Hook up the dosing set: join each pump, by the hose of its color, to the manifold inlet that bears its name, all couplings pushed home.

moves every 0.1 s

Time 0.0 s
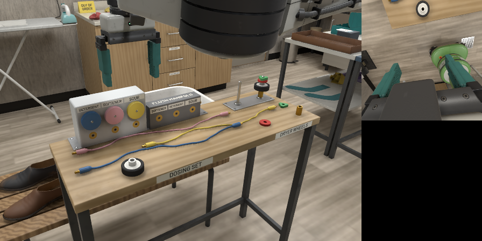C529 R477558399500600500585500552094e515510326

R500500500500500500494
R498504502501497500500
R495510504501493501479
R489520508502487502500
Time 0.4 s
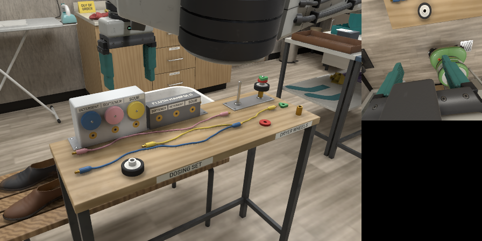C529 R475561400499600501581500558078e514512327

R483530512503481503472
R478539515504476504500
R475544518504472505474e493528514
R474546519504471505500e493528516
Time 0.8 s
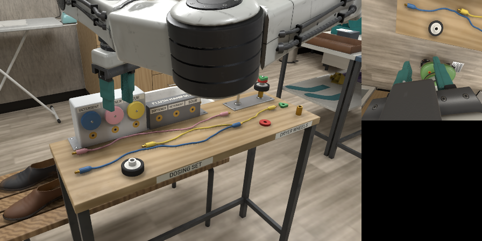C529 R465579407493600505555500584042e512523331

R474546518503471506484e493528518
R475543517503472506500e493528520
R477540517502473506500e493526521
R478538515501475506500e493523522
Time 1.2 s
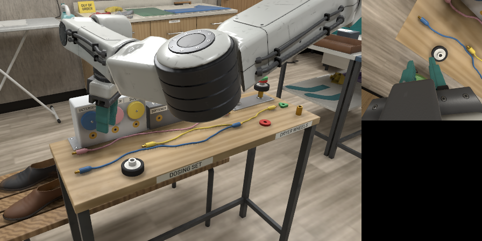C529 R455597414483598503517500599031e508534340

R480536514501477506500
R481534513501478505500
R481533513500479505500
R481533513499479505500
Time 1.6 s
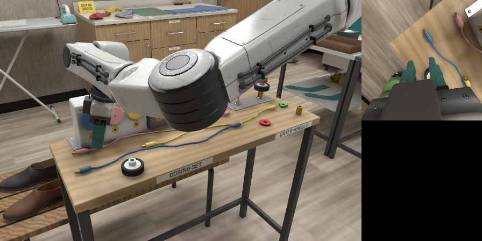C529 R447612419476597496485500599031e505544351

R481532514499478505500e492515532
R482530513499479505500e492512532
R483528511499482505500
R487523509499486504500
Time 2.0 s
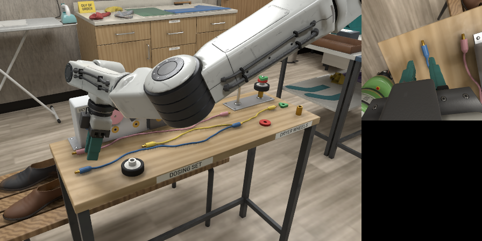C529 R439625424473595487457500590031e502550364

R490515507499490503500
R494508504499494501500
hold
hold
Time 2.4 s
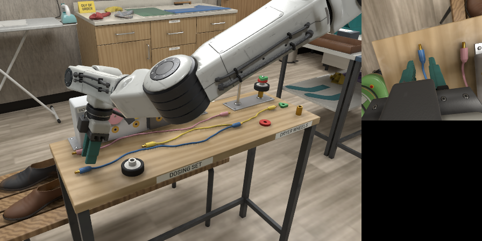C529 R437628426472595484450500587031e501552370

hold
hold
R498504499500499501500
R495510497500499502500
R495515497
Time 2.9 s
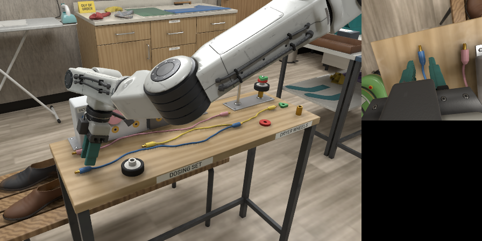C529 R436630425471594484450500586031e502552371

R495517498499500501500
R498514499
R499510500500500501470
R500505499
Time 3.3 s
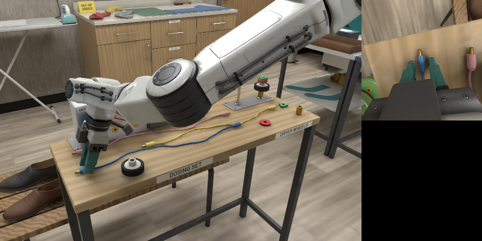C529 R435636424470594483450500586031e502555373

R500502500500500500500
hold
hold
hold
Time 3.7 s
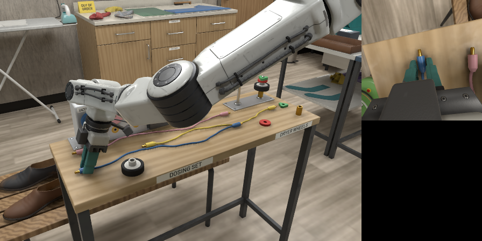C529 R435637425470594483450500586016e502555374

hold
hold
R501498500
R501493500500501500500
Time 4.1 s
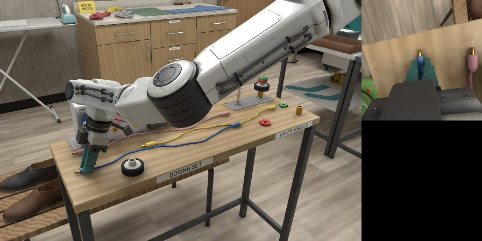C529 R435637425470594483450500586014e502555373

R500487501500503500500e497492494
R501479503500508500500e496488489
R503474504500515500500
R506475507500523500500
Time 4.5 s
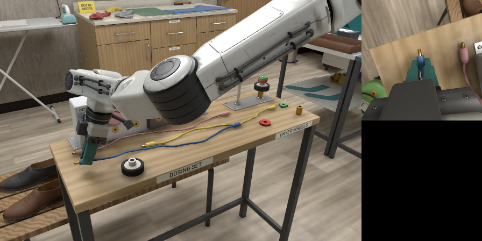C529 R436629426468594487461500592014e501551369

R506479510500529500500
R506486513500533500500e500490484
R505492515500534500500e499490488
R504496516500534500500
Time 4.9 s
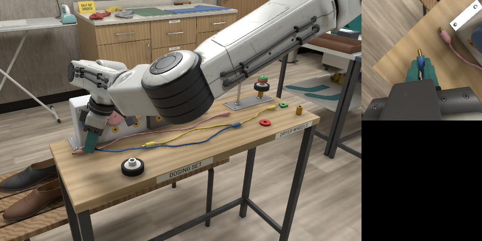C529 R438622431465594502506500600014e502547362

R504499516500534500500
R504501516500534500500
R504502516500533500500
R503505518500533500500
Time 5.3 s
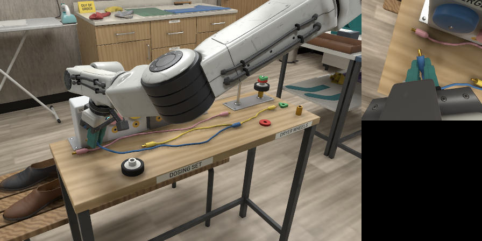C529 R439622438471594518553500585014e502546361

R502509519500532500500e496502512
R499511520500528500500
R497512519500521500500
R497510515500513501500
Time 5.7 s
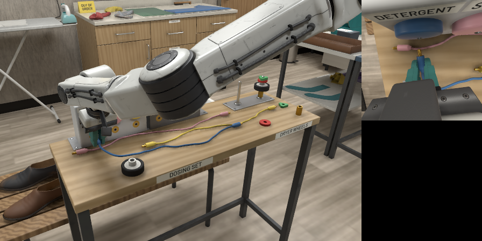C529 R439626445480594528580499559014e500548368

R497506510500506501500
R497502505
hold
hold
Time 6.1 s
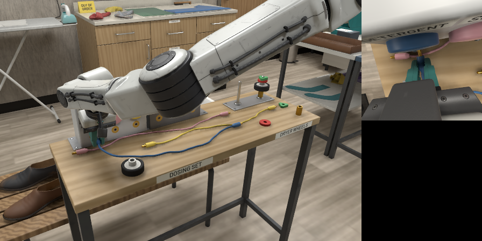C529 R438629449482594529585500552014e499549371

hold
R499500501
R498500503
R497499506
R496499508
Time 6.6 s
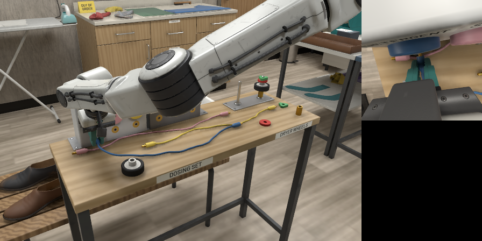C529 R437629450482594529585500553014e499549373

R496499508
R497499506
R498499505
R497499505501500501500
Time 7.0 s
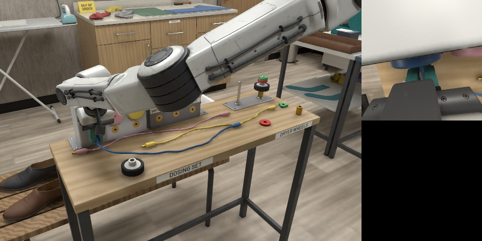C529 R436629453482594529585500553014e498549376

R497498506
R496498509502500501500
R495498511503500502500
R495497512
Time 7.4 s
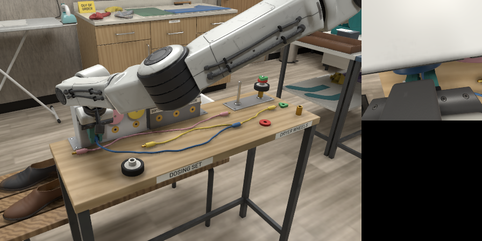C529 R435629454482594529585500553014e498549378

R494497514503500502500
R493497516504500503500
R492497517
hold
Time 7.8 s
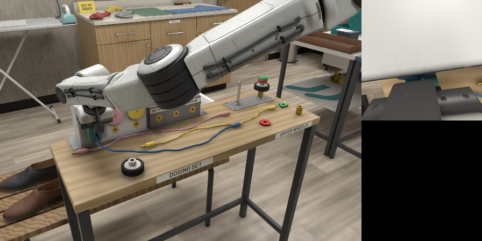C529 R434629455482594529585500553014e498549380

R496497510503500502500
R497498506
R499498502502500501500e499498498
R501499498501500500500
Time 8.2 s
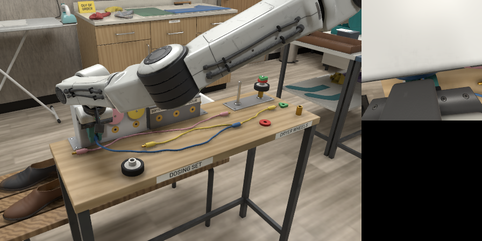C529 R434629455482594529585500553014e497549379

R501499498500500500500
hold
hold
R500499500 B500500500
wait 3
R500499500500500500511
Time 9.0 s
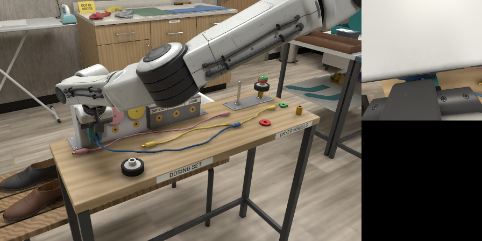C529 R434629455482594529585500553014e497548379

hold
hold
hold
hold
hold
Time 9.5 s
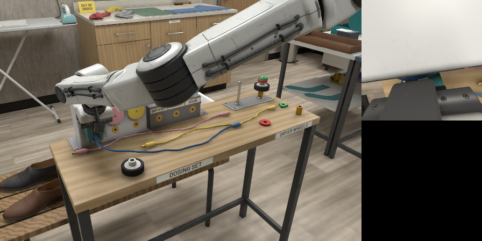C529 R434629455482594529585500553025e497548379

R501499498
R503495495
R506490492500498500500
R510486491500495500500
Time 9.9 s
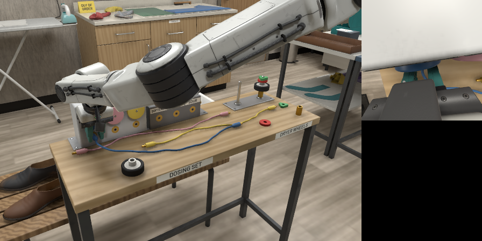C529 R435627453481594529584500554025e497548376

R515484493500491500500
R522486497500485500500
R528490501500479499503
R531493504500474499500e500496493
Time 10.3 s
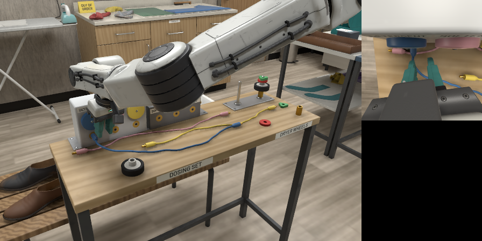C529 R444621452476594524571500570025e499545368

R533495506500470499505
R534498507500469499500
R534501507500469499500
R533504507500469499500
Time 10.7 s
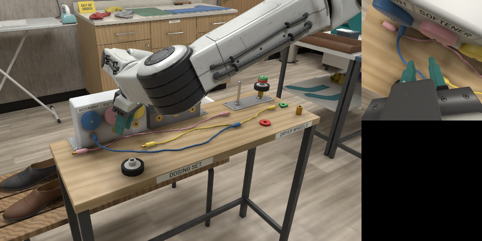C529 R458620455468594512534500594030e499548370

R534508507500469499500e504516519
R534512507500469499500
R532513507500471500500
R530512506500473500500
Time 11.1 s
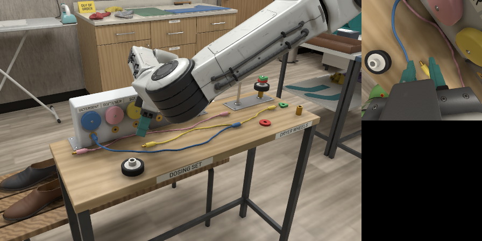C529 R472625458467594497490500600030e502556378

R526510505500477499500
R519507504500483499500e506511514
R511504502500489500500
R505502501
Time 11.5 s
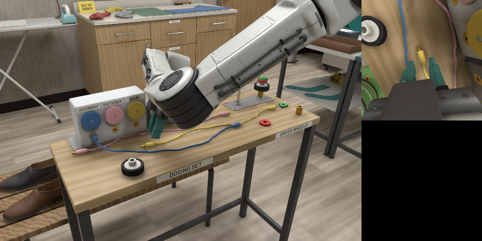C529 R481628460469594489465500594030e505562384

hold
hold
R497504499500498500500
R495510498500495499500
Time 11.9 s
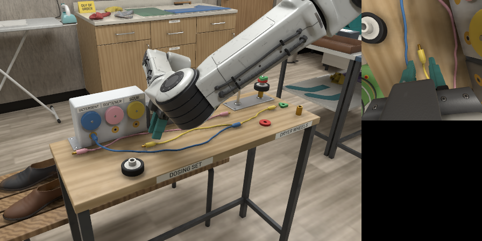C529 R481629460469594488463500593030e505562384

R494515498500495499500
R495517499500496500500
R498515499
R499510500500499500470
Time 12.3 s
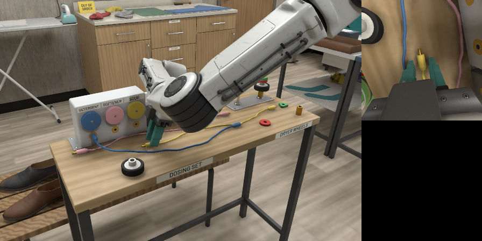C529 R479636459471595486457500590030e507565386

R500505500
hold
hold
hold
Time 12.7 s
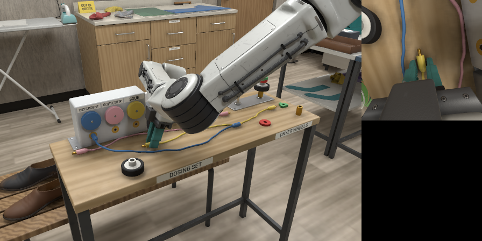C529 R479637459471595486457500590018e508566386

hold
hold
hold
R500499500
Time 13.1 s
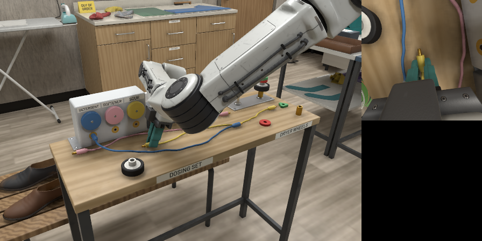C529 R479637459471595486457500590014e508566386

R500494500500501500500
R500487500500503500500e494493496
R499481499500508500500e491488492
R499479499500515500500
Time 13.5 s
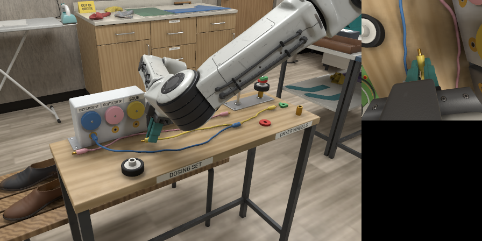C529 R478631459470595489465500594014e506563384

R498481500500523500500
R497486502500530501500
R496491503500533501500e491482483
R496495504500533500500e491481485
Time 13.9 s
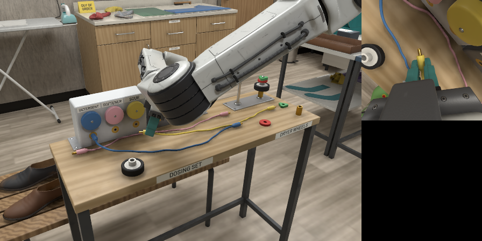C529 R477626460467594503508500600014e502556377

R495498504500533500500e493483486
R495499505500534500500e494485487
R494500506500534501500e494485489
R494501507501534501500e494485492
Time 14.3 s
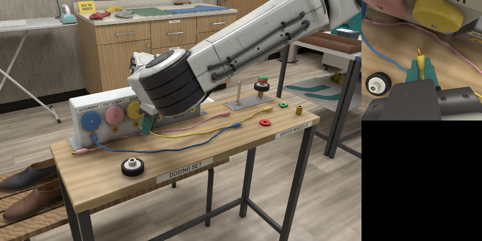C529 R475626462472594518555500584014e499549372

R493503508501532500500
R492504510500530500500
R491505513500524500500
R491506515501516501500
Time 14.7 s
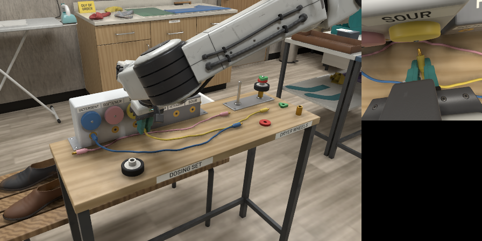C529 R471628467481594528583500556014e497545373

R491505514501508501500
R493502513500503500500
R494500511
R495500508
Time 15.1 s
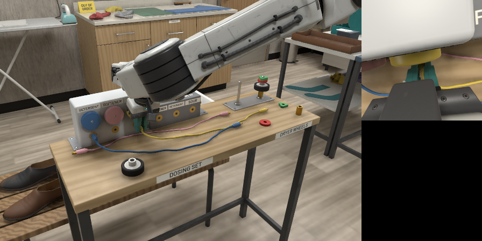C529 R468629472482594529585500552014e496546378

R497499505501500501500
R497499505
R496498507e498497505
R495498509502500501500
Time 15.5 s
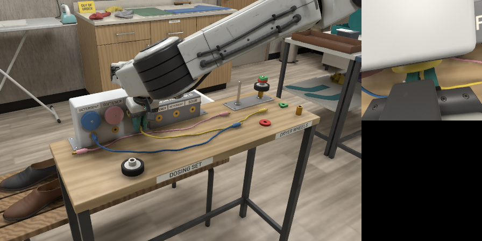C529 R467629473482594529585500552014e496546380

R495498510
R494498512503500502500
R492498515504500503500
R491498516
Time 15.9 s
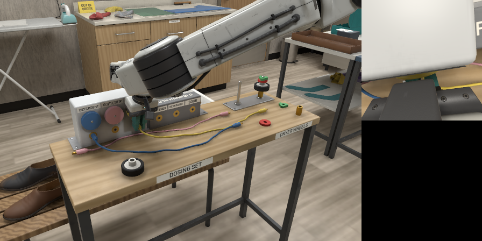C529 R466629474482594529585500552014e495546382

R493497515
R492497515505500503500
R494498511505500503500
R496498507504500502500
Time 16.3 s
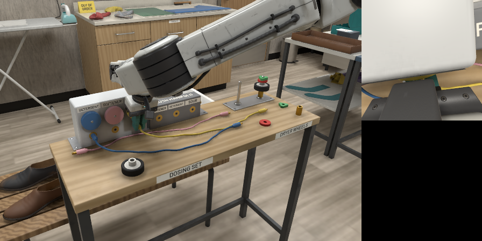C529 R466629475482594528585500552014e495546383

R498499503502500501500
R500499500
R501499499501500500500
hold
hold
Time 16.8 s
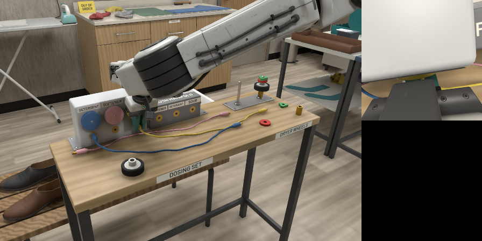C529 R466629475482594529585500552014e496546382

R501499500500500500511
hold
hold
hold
R500500499
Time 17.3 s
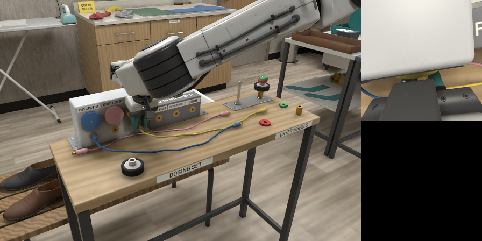C529 R467629474482594529585500552025e496546382

hold
hold
R502497496
R505493491500500500505
R507488483501499500500e499491480
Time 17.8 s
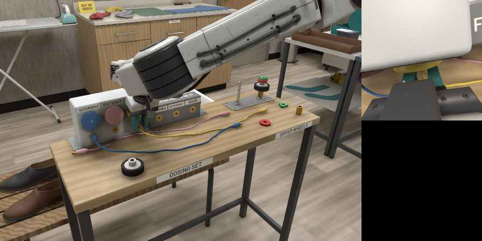C529 R467628473482594529585500552025e496545379

R507485475500497500525
R500484466500493500500
R492486460500489499540
R479489456501484499535
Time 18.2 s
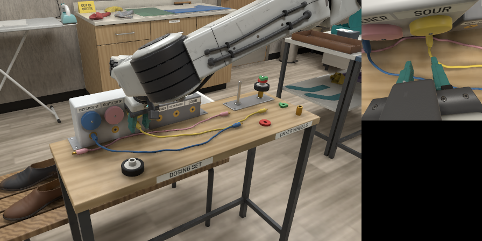C529 R468622461480594528581500558039e497541366

R467492456501479499530e508495472
R457495460501476498500e506496482
R451498464501475498500e503498492
R449501471501476499500e500501502
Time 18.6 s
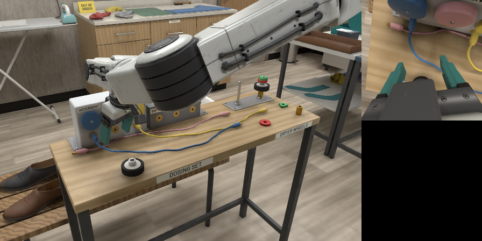C529 R451619441473594521555497583074e500540357

R449504478501478500500e496503511
R452508489501481500500e493504521
R456511499501484500500
R462513507501488501500
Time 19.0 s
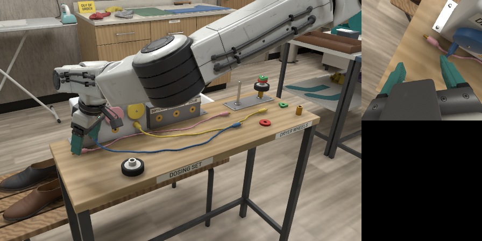C529 R430622435469594514529495596074e498542365

R469513511500491501500
R477510510500494501500
R484507508500496500500
R492504504500498500500
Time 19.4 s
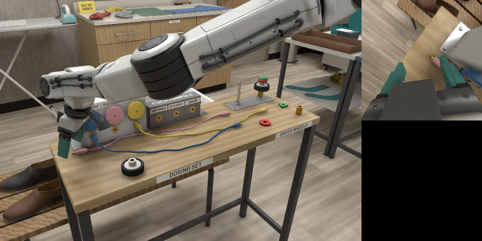C529 R420627438468594511518495598074e495544378

hold
R500499501
hold
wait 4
R500499501
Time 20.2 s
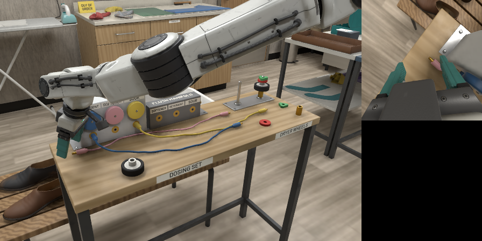C529 R419627439468594511518495598074e495544380

hold
hold
hold
R496505500
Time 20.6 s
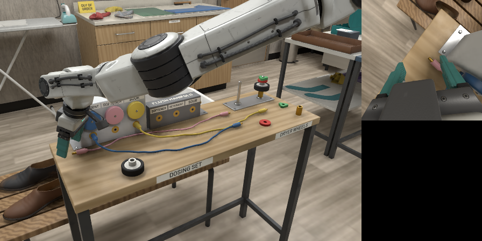C529 R419627439468594511518495598074e495544380

R492511501
R494515502
R498515501
R500514500
